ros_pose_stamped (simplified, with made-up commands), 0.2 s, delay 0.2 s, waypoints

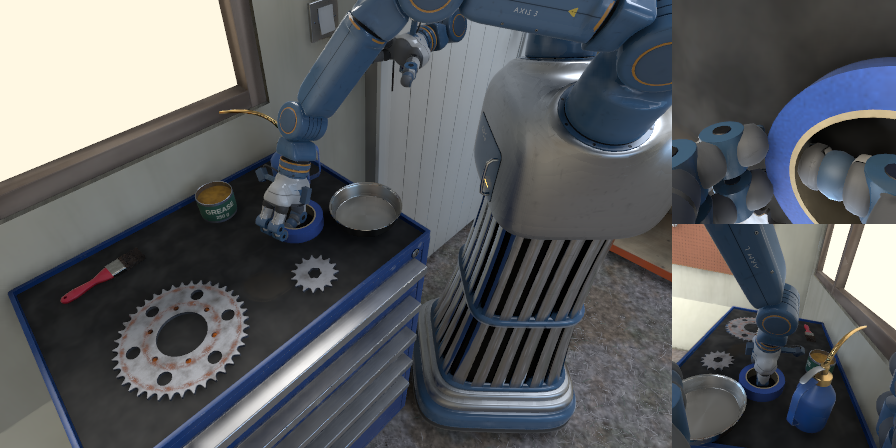R 413 -51 247, 69 72 -7, 72 -68 12, 115, tips 0 -72 116, 15 70 117, -15 70 117. L 616 200 25, 24 39 -89, -46 -76 -46, 14, tips 0 19 109, 15 -17 110, -15 -17 110. Camera 453 798 618, 7 -72 -70, -100 -4 -5
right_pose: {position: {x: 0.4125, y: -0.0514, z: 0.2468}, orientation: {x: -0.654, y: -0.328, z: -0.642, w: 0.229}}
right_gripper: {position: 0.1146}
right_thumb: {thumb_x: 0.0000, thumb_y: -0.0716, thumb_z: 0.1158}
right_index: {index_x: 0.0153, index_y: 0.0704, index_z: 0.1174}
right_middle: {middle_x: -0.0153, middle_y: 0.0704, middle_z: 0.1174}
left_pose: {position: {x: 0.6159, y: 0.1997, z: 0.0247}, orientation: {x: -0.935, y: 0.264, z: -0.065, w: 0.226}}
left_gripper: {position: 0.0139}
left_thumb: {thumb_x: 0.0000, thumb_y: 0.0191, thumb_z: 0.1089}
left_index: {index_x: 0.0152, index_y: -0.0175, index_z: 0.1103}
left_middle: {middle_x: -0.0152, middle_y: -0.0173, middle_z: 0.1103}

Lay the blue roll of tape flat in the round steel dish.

right_pose: {position: {x: 0.4125, y: -0.0513, z: 0.2466}, orientation: {x: -0.654, y: -0.328, z: -0.642, w: 0.229}}
left_pose: {position: {x: 0.6162, y: 0.2007, z: 0.0282}, orientation: {x: -0.935, y: 0.265, z: -0.066, w: 0.226}}
left_gripper: {position: 0.0000}
left_thumb: {thumb_x: 0.0000, thumb_y: 0.0061, thumb_z: 0.0969}
left_index: {index_x: 0.0152, index_y: -0.0065, index_z: 0.1013}
left_middle: {middle_x: -0.0152, middle_y: -0.0063, middle_z: 0.1013}
